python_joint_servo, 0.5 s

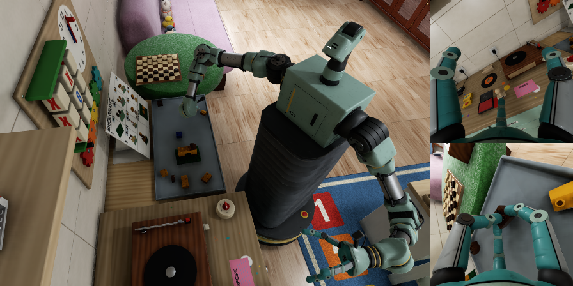R joints 73 67 -124 93 94 -111 22, 262 -632 46, -43 -66 -62, 34 52 -79, 16, tips 0 -7 138, 20 3 144, -21 3 144. L joints -16 44 38 121 -91 55 -142, 449 379 348, 84 -53 -7, -53 -85 3, 142, tips 0 82 147, 71 -41 147, -71 -41 147. Torso joints 372. Base. Camera 802 335 1138, -36 -47 -80, -82 57 3
right.servo_j([1.275, 1.177, -2.169, 1.630, 1.643, -1.930, 0.383])
right.gripper.move(0.016)
right.move_thumb(0.000, -0.007, 0.138)
right.move_index(0.020, 0.003, 0.144)
right.move_middle(-0.021, 0.003, 0.144)
left.servo_j([-0.287, 0.775, 0.667, 2.119, -1.586, 0.954, -2.484])
left.gripper.move(0.142)
left.move_thumb(0.000, 0.082, 0.147)
left.move_index(0.071, -0.041, 0.147)
left.move_middle(-0.071, -0.041, 0.147)
torso.move(0.372)
base.move(0.000, 0.000, 0.000)

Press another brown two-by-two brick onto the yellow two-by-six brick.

right.servo_j([1.540, 1.222, -2.193, 1.841, 1.930, -2.297, 0.576])
right.gripper.move(0.001)
right.move_thumb(0.000, -0.002, 0.136)
right.move_index(-0.016, -0.005, 0.121)
right.move_middle(0.015, -0.005, 0.120)
left.servo_j([-0.286, 0.775, 0.666, 2.117, -1.585, 0.954, -2.485])
